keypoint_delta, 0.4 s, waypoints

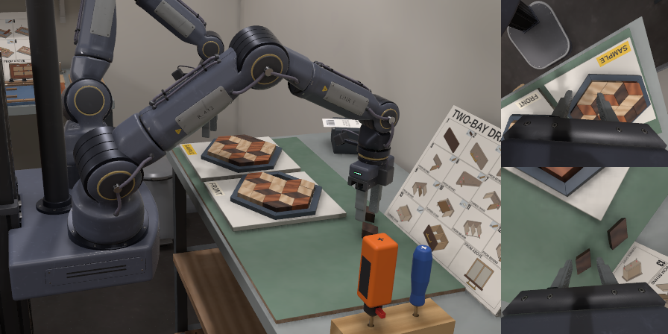R 271 641 1324, 0 100 0, 65 0 76, 46. L -93 594 1699, 0 100 0, 27 0 96, 46. Base. Camera 707, 1 38 92, 100 -3 0

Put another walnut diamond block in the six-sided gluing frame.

R508518488501500500501500500 L500500500 B500500500
